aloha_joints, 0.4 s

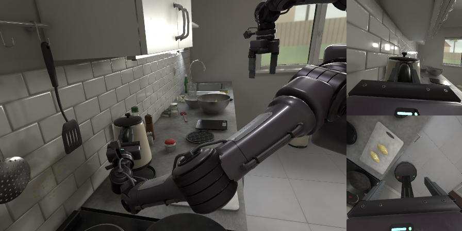R joints 146 12 -102 98 -84 54 173, 378 4 1357, 0 0 -100, 0 -100 0, 110. L joints 12 69 -43 67 54 42 -83, 584 505 1176, 85 -41 32, -43 -90 0, 24. Torso joints 868. Camera -125 695 1483, 82 -46 -33, -51 -86 -7
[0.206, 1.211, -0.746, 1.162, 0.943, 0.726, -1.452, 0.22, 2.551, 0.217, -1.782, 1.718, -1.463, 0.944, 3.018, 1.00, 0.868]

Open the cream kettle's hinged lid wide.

[0.217, 1.168, -0.734, 1.152, 0.972, 0.737, -1.458, 0.00, 2.540, 0.233, -1.783, 1.722, -1.448, 0.941, 3.005, 1.00, 0.868]
